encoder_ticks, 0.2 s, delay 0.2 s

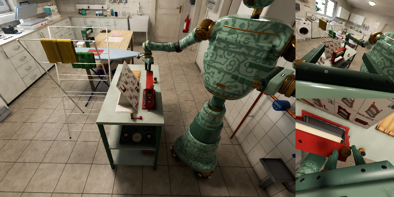R joints -30 44 45 102 98 -126 -141, 191 -597 237, -1 1 -100, -26 -96 0, 40. L joints 58 40 -38 92 -66 87 -79, 438 102 593, -21 -98 -7, -98 20 9, 110. Torso joints 540. Base. Camera 1022 149 834, -58 -51 -64, -68 74 2
1703,2545,2565,3210,3159,612,438,40,2711,2502,1620,3094,1292,3037,1145,110,540,0,0,2048

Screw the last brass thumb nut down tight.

1708,2544,2565,3208,3161,605,264,40,2711,2502,1620,3094,1292,3037,1144,110,540,0,0,2048
